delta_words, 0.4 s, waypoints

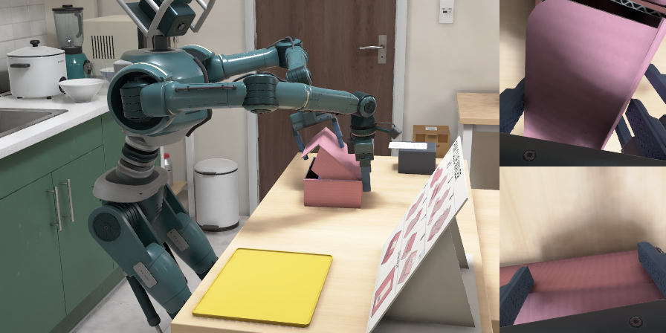R 305 546 1810, 11 99 13, -17 15 -97, 110. L 194 485 1884, 31 92 -23, 92 -35 -18, 96. Base. Camera 609, -1 27 96, 100 2 0

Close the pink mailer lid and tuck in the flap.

R away 1 tipaway 0 L left 25 up 27 away 4 tipaway 4 tipleft 21 open 12 B500500500
